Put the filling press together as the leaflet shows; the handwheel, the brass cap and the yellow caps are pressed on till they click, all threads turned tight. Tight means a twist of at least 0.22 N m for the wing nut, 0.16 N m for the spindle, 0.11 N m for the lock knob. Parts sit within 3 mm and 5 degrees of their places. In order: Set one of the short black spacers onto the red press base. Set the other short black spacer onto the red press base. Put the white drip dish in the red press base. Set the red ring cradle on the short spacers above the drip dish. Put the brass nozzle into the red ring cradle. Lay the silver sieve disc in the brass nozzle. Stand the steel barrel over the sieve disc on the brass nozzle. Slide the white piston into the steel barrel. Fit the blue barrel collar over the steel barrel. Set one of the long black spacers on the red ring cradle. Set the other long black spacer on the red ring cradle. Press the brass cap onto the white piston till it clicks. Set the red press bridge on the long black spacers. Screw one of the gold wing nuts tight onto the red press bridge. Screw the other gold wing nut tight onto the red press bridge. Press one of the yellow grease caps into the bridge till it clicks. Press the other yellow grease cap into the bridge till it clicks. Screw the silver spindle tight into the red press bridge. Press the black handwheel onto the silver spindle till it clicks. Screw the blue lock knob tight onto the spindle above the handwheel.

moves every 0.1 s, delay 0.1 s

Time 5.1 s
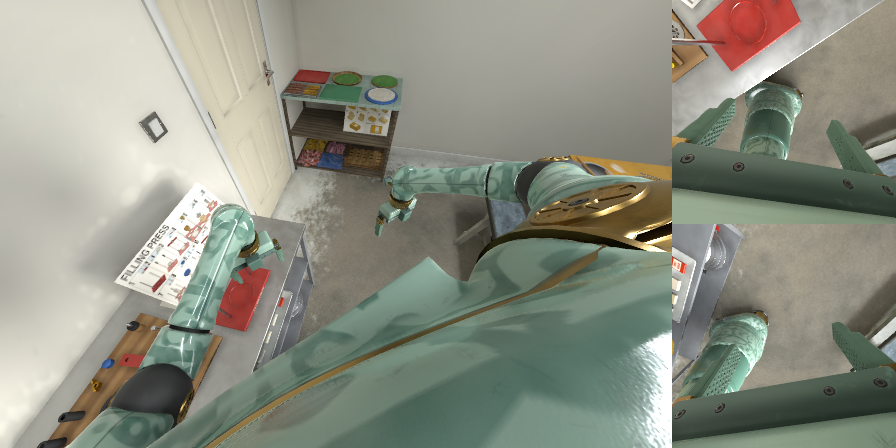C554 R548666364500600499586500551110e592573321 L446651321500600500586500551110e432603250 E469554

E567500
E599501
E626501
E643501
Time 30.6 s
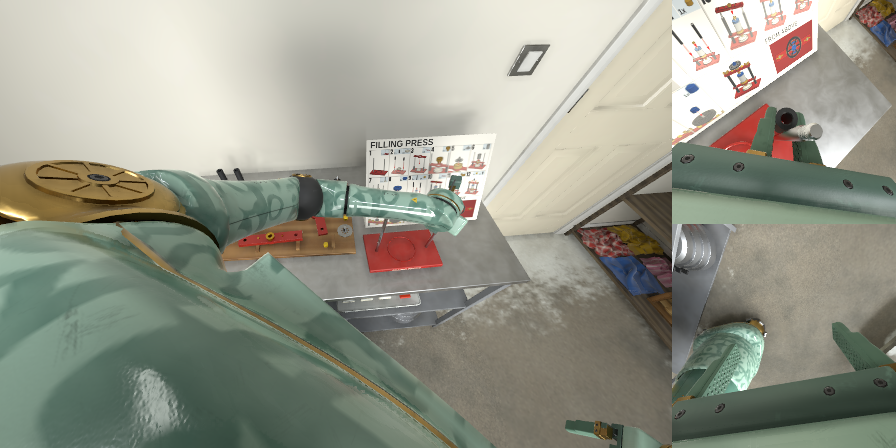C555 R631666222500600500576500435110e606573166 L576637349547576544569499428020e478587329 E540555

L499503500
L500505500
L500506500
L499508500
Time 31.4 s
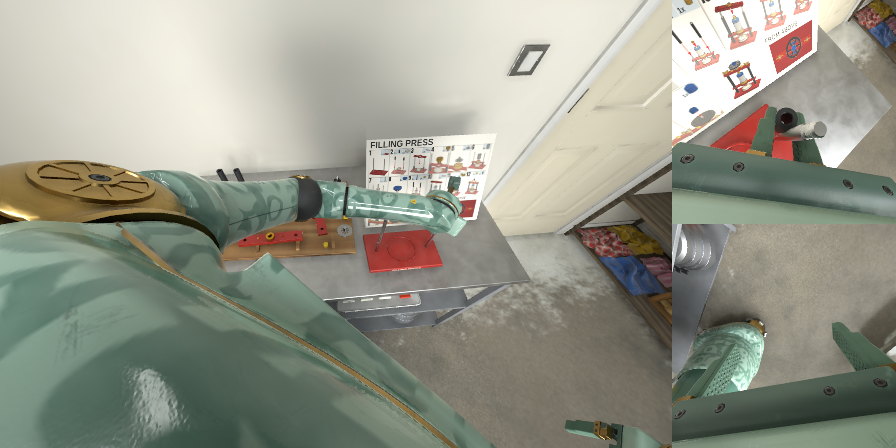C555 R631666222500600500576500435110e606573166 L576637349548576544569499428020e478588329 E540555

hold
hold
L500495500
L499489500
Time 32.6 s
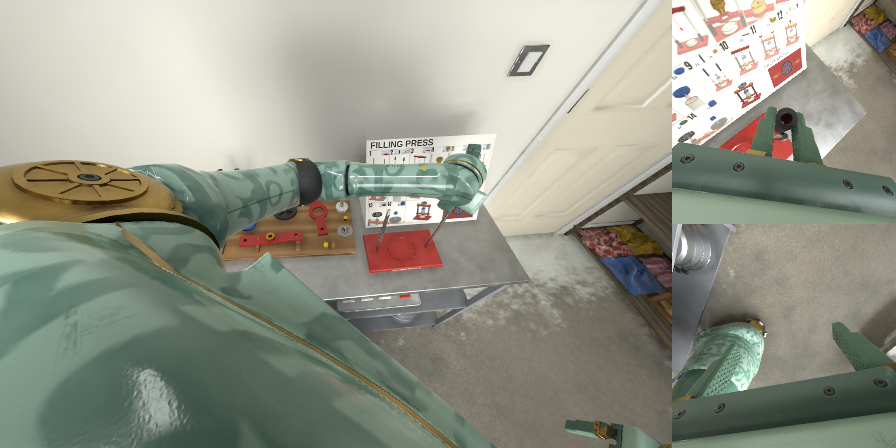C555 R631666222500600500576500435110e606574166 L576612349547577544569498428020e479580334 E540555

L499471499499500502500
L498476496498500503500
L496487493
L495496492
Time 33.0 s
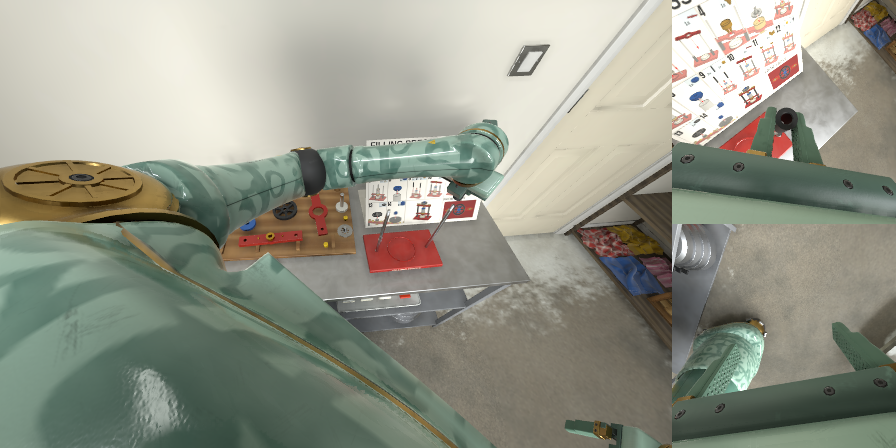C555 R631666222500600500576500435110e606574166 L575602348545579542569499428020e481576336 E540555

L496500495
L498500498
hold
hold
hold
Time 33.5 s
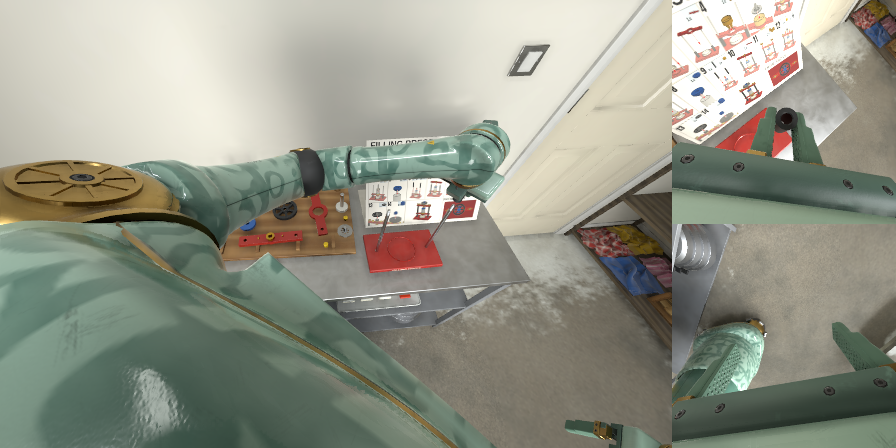C555 R631666222500600500576500435110e606574166 L574602347544579542569499428020e480577336 E540555

hold
L499500500501500500500
L499502499502500499500
L499504498502500498500
L499504498
L499504499
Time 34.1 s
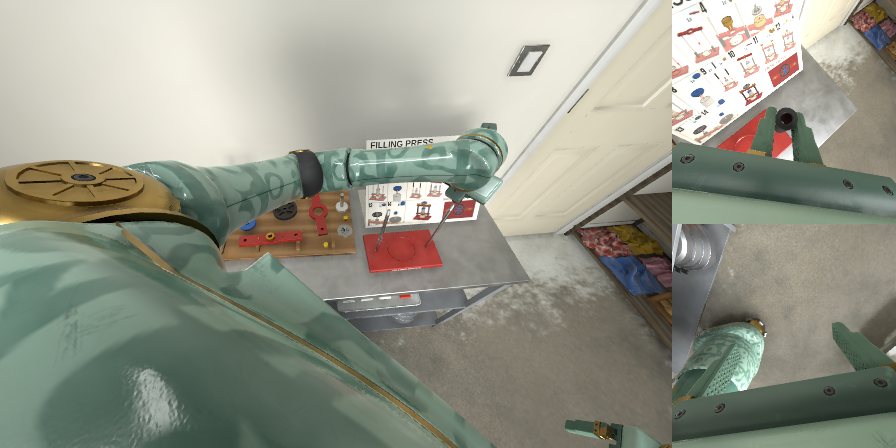C555 R631666222500600500576500435110e606574166 L574603346546577544569500428020e479578335 E540555

L499505499
L499505500
L499505500
L500505500
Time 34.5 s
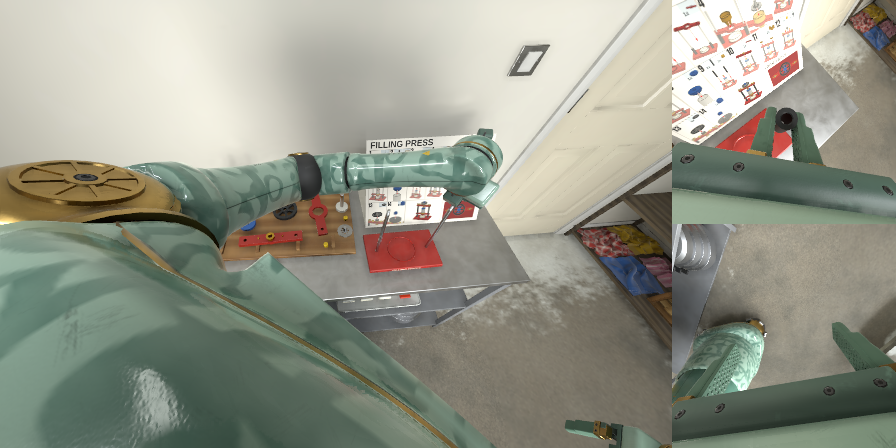C555 R631666222500600500576500435110e606574166 L574605346546577544569500428020e479579335 E540555

L500505500
L499505500
L499505500
L500504500
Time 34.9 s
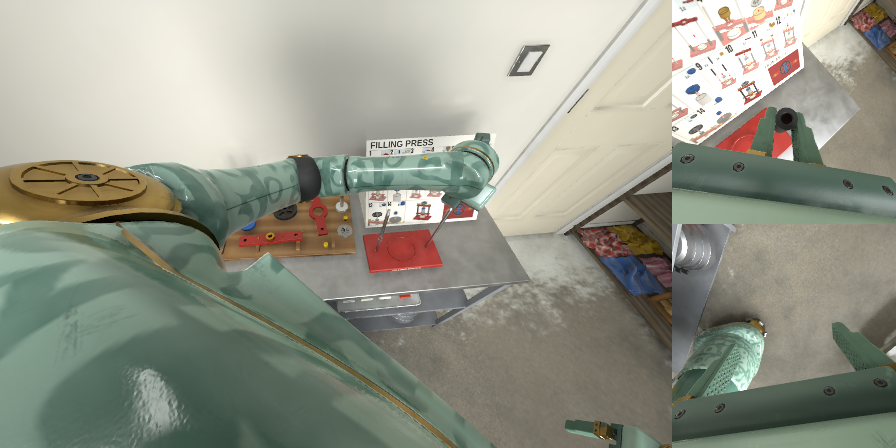C555 R631666222500600500576500435110e606574166 L573608346546577544569500428020e478580334 E540555

L500504499
L500505499
L499505500
L499504500
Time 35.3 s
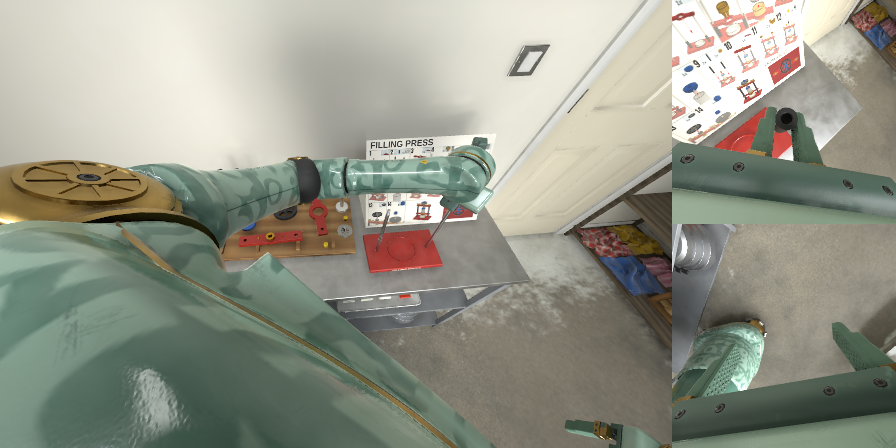C555 R631666222500600500576500435110e606574166 L574610346546577544569500428020e478581334 E540555

L500504500
L500504500
hold
hold
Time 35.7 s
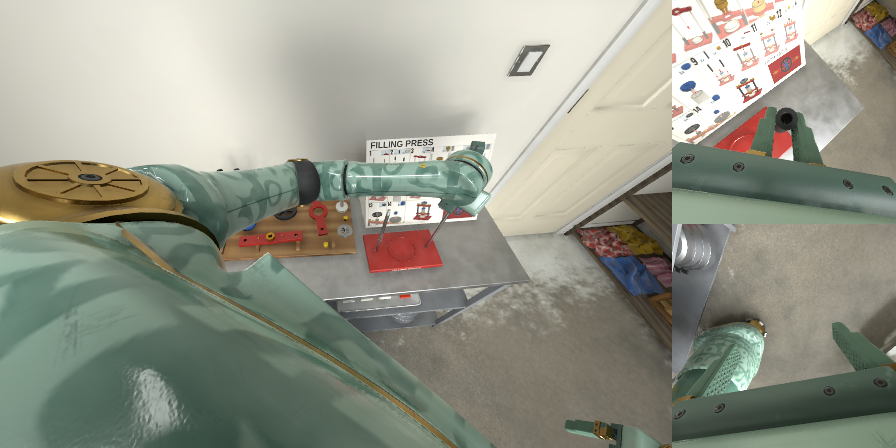C555 R631666222500600500576500435110e606574166 L574612346546577544569500428020e478582334 E540555

hold
L499509500
L499520500e498504499
L499530500
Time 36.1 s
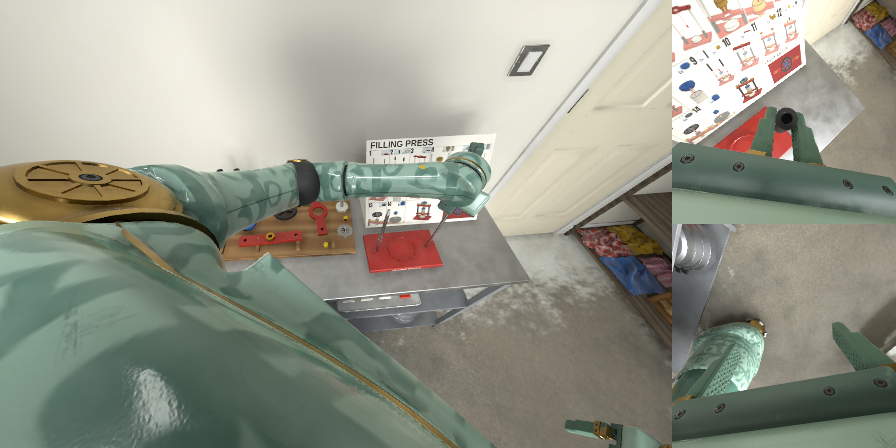C555 R631666222500600500576500435110e606574166 L574616346546577544569500428020e477583333 E540555

L499536500
L499539500
L499540500
L499540500
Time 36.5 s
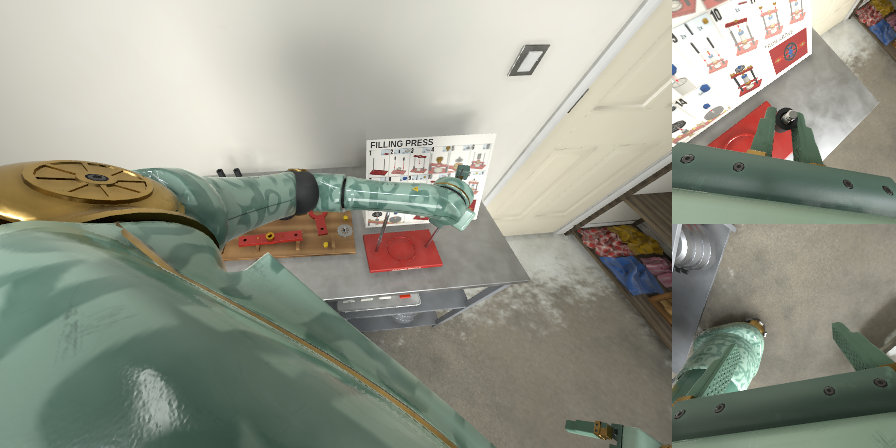C555 R631666222500600500576500435110e606573166 L574633346546577544570500428020e476588330 E540555

L499540500e502508492
L498540500e504507491
L498539500e505508489
L498535501e506508489
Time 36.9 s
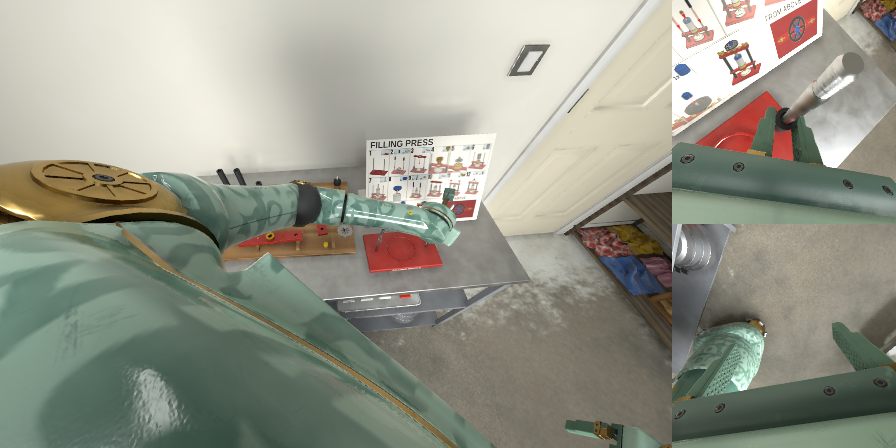C555 R631666222500600500576500435110e606574166 L574649346546577544569499428020e477592325 E540555

L498529501e507507490
L498521501e506505492
L498513501e504503495
L498506501e503501498
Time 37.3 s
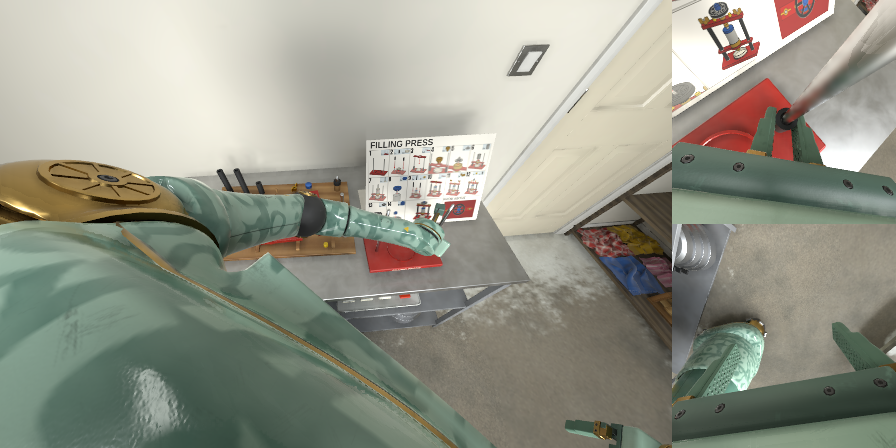C555 R631666222500600500576500435110e605574166 L574660346546577543569499428020e480594322 E540555

Le501500500
hold
hold
L499500500500500500500
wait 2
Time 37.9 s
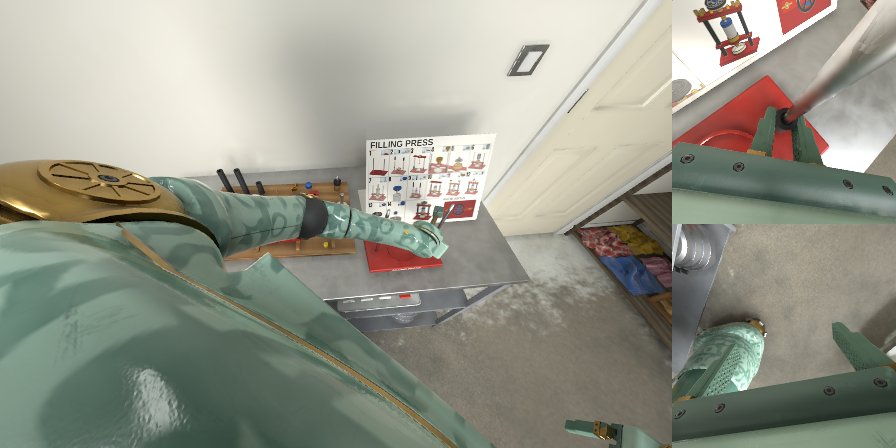C555 R631666222500600500576500435110e605574166 L574661346546577544569499428020e480594322 E540555

L499499500
L499499500500500500522
hold
hold
hold
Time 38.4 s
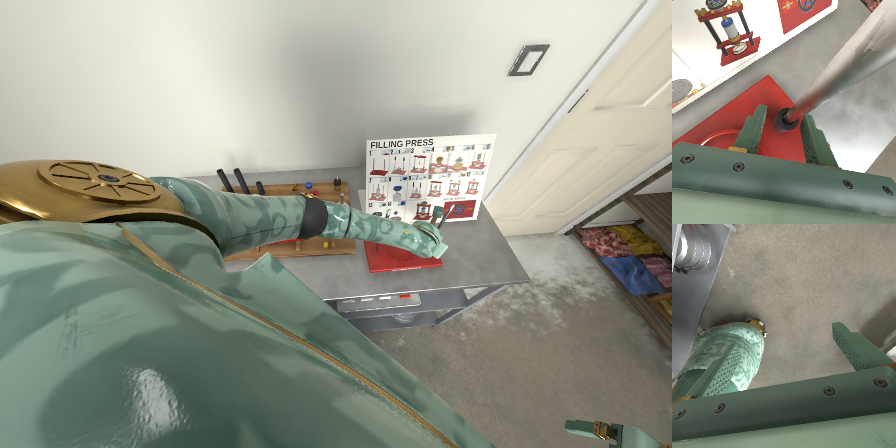C555 R631666222500600500576500435110e606574166 L574661346546577544569500428042e480594322 E540555

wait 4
L501499500500499500500
hold
hold
hold
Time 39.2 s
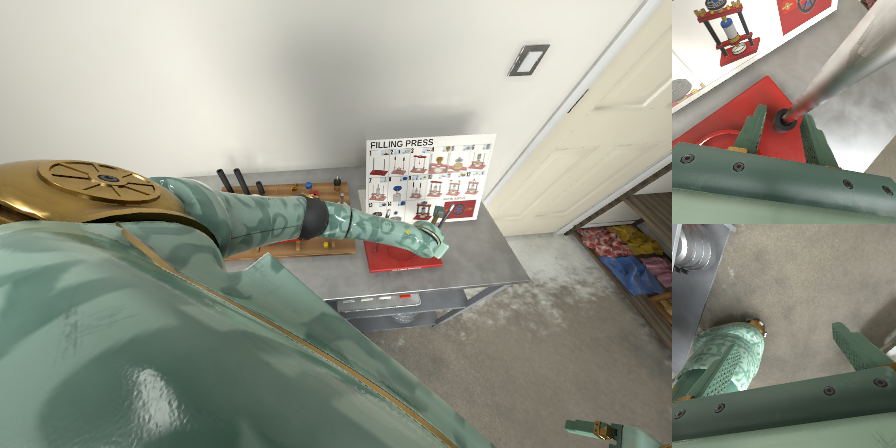C555 R631666222500600500576500435110e606574166 L574661346546577544570499428042e480594322 E540555

L494492495
L489483491501500501500
L488478490
L491473491
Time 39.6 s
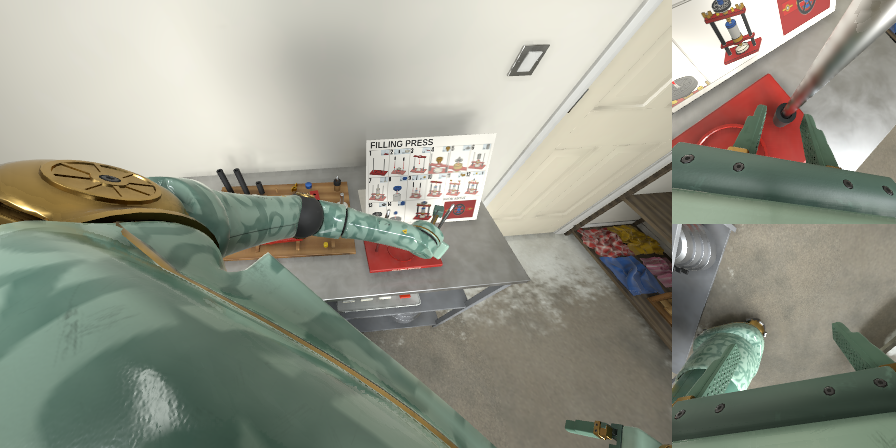C555 R631666222500600500576500435110e606574166 L571656343545577544569500428042e475594324 E540555

L495464495
L498454498e495490513
L496448501500499500500e496487515
L490447505500497500500e493488514
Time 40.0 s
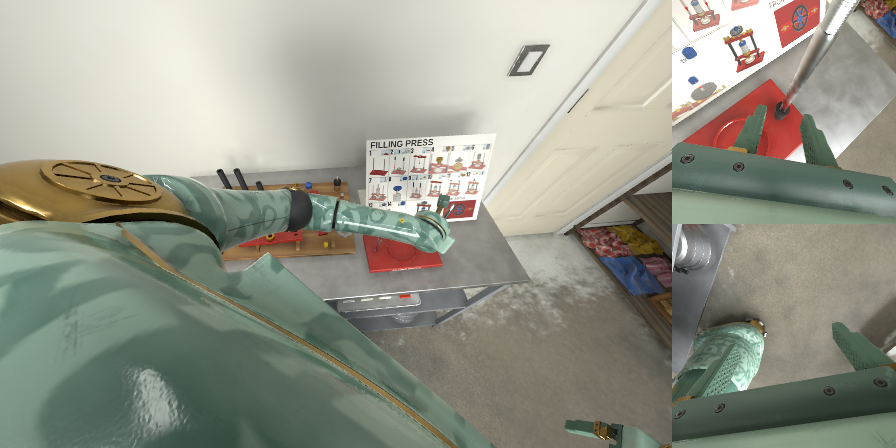C555 R631666222500600500576500435110e606574166 L569639341545577545570500428042e471591329 E540555

L478454510500494500500e486491513
L465462516500492500503
L455476520500490501500
L450487522500488501500
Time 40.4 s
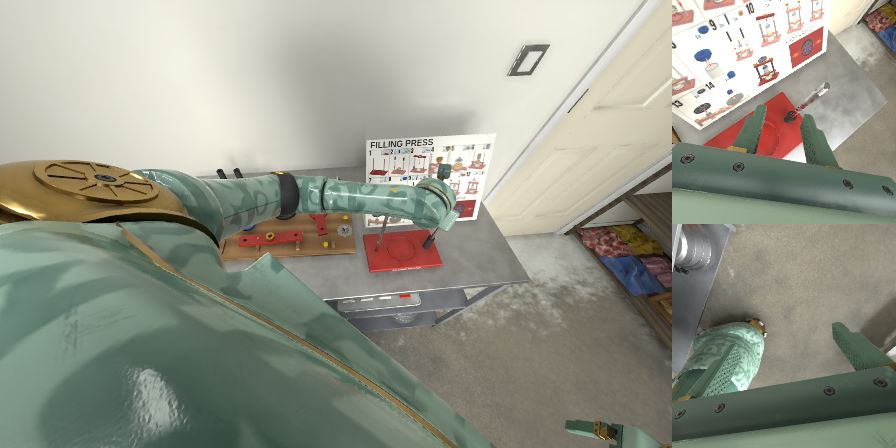C555 R631666222500600500576500435110e606573166 L557621347541577548576500435045e462588334 E540555

L448492523500487500500
L447494523500487500500e459493507
L446496523500487501500e459489506
L446495523500488501500e459488504
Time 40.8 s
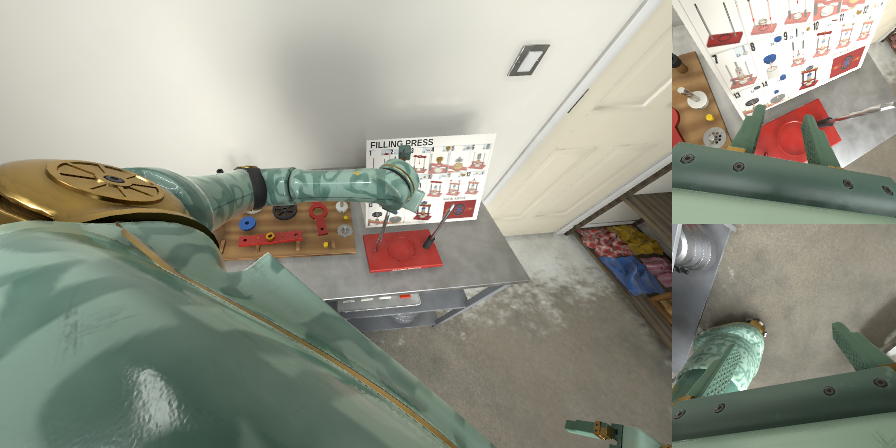C555 R631666222500600500576500435110e606573166 L535617357532577555587500450045e444586337 E540555

L446495523500488501500e458486502
L446496522499487500500e459483501
L446498522499487500500
L447501522500487500500
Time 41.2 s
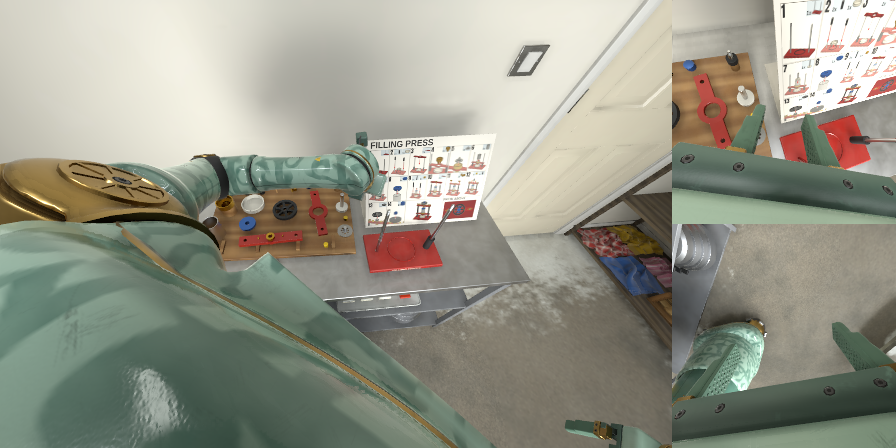C555 R631666222500600500576500435110e606574166 L508616368519578560595500469045e425578337 E540555

L448505522500487500500
L447510522500487501500
L449514521500487501500
L451517520500488500500
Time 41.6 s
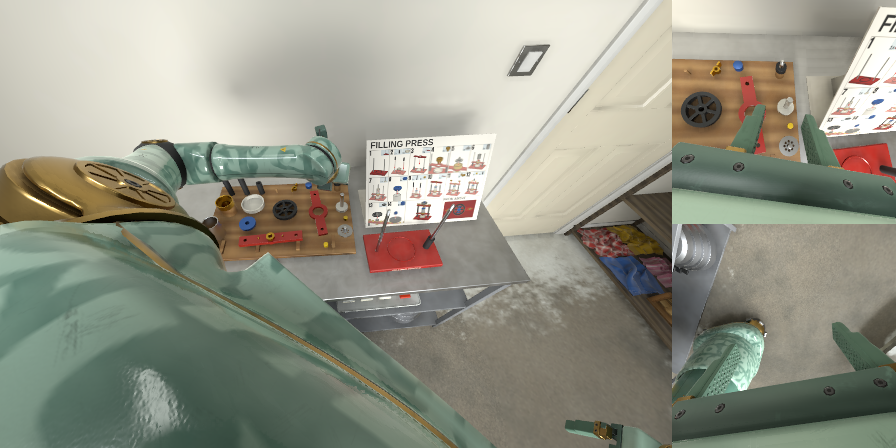C555 R631666222500600500576500435110e606574166 L486620377507578562599500488045e410569335 E540555

L450520520500488500500
L451521519500488500500
L451522519500488500500
L451522519500488500500
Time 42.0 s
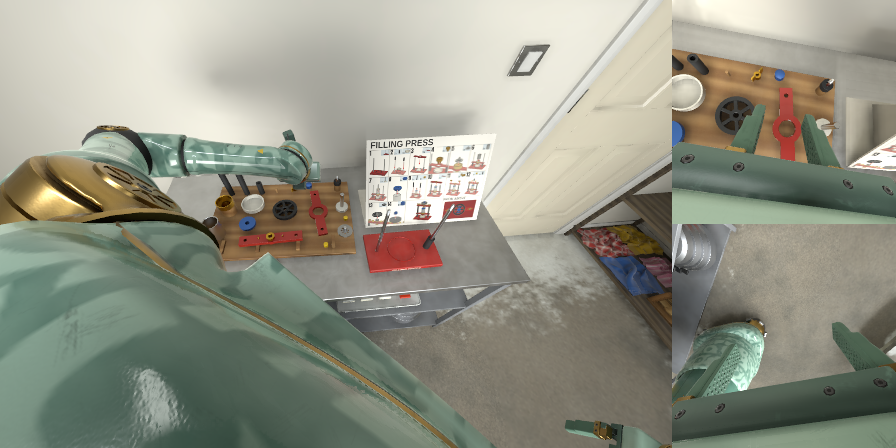C555 R631666222500600500576500435110e606574166 L464630386496578562600500506045e401561332 E540555

L452521519500488500500
L452521519500488500500
L452521518500488500500
L453521517500488500500
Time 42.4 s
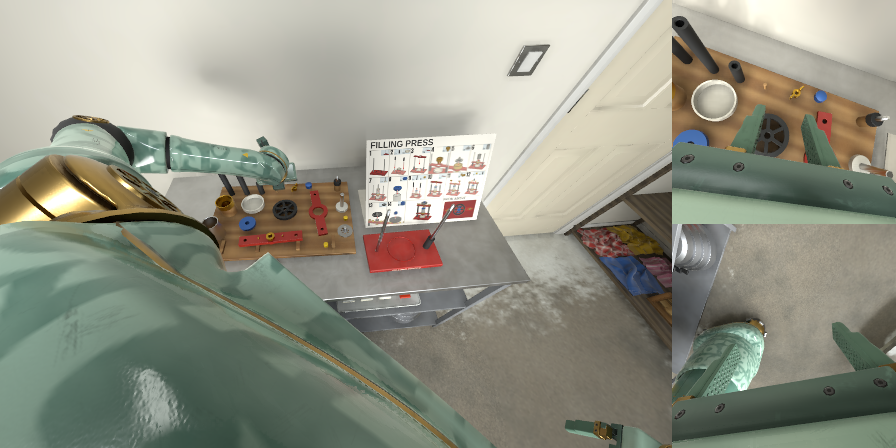C555 R631666222500600500576500435110e606574166 L446638394486578561598500522045e398558330 E540555

L454522517500488500500
L459523516500490500500e503508500
L472521512500493500500e506510502
L486517508
